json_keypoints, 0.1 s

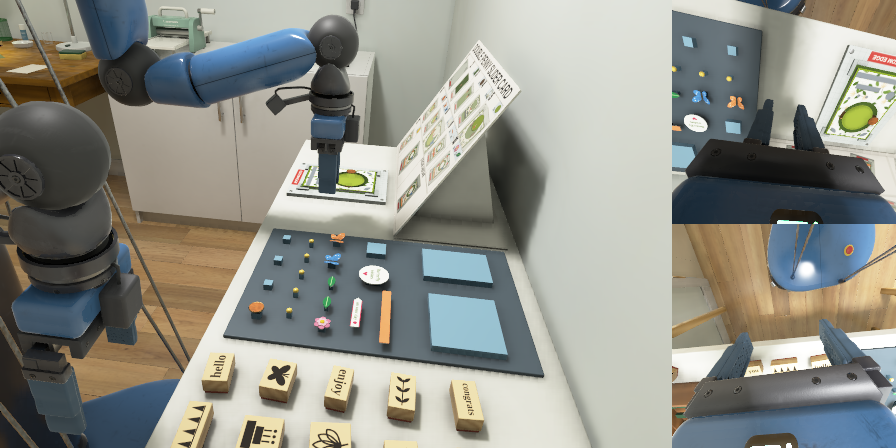R 230 -216 869, -9 0 -100, 0 100 0, 94. L 423 205 882, 0 1 -100, 8 100 1, 31. Base. Camera 461 -508 1226, -3 86 -52, 100 6 4
{"right": {"points": [240.3, -216.1, 988.9, 229.9, -273.1, 869.4, 230.2, -159.1, 869.3]}, "left": {"points": [422.8, 204.1, 1002.1, 425.2, 230.4, 882.3, 421.3, 179.5, 881.9]}, "base": [0.0, 0.0, 0.000]}

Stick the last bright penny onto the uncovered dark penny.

{"right": {"points": [240.2, -216.1, 989.1, 229.9, -273.1, 869.5, 230.2, -159.1, 869.5]}, "left": {"points": [408.2, 153.4, 1000.9, 410.3, 179.0, 880.9, 406.4, 128.1, 880.9]}, "base": [0.0, 0.1, 0.000]}
